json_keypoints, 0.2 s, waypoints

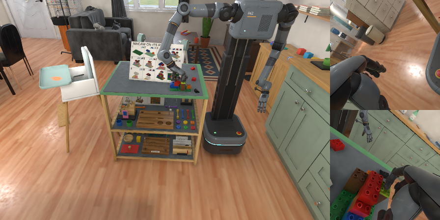R 295 -528 881, 0 1 -100, 18 98 1, 26, tips 17 17 107, 27 77 110, 6 44 75, -13 40 66. L 113 260 535, 19 14 -97, -85 52 -9, 96, tips 17 13 122, 29 -106 123, 6 -107 125, -18 -107 121. Base. Camera 1531 -633 1520, -81 1 -59, -1 100 2
{"right": {"points": [294.2, -528.4, 1001.0, 290.4, -550.4, 880.9, 298.6, -504.9, 881.2], "thumb": [17.3, 17.5, 107.1], "index": [26.7, 76.7, 110.3], "middle": [5.6, 43.8, 74.5], "ring": [-13.1, 40.2, 66.4]}, "left": {"points": [89.3, 242.8, 651.4, 63.6, 290.2, 529.5, 161.9, 229.6, 540.4], "thumb": [16.9, 12.7, 121.9], "index": [29.1, -106.0, 123.5], "middle": [5.6, -107.0, 124.6], "ring": [-18.0, -107.0, 121.0]}, "base": [0.0, 0.0, 0.000]}

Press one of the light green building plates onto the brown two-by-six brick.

{"right": {"points": [292.6, -527.3, 1021.9, 289.2, -550.4, 901.9, 297.3, -505.0, 901.8], "thumb": [17.4, 17.4, 107.1], "index": [26.6, 76.1, 110.4], "middle": [5.6, 43.8, 74.6], "ring": [-13.3, 40.2, 66.5]}, "left": {"points": [88.7, 243.0, 651.8, 62.9, 290.4, 529.9, 161.2, 229.8, 540.7], "middle": [5.6, -106.9, 124.6]}, "base": [-0.2, 0.0, 0.000]}
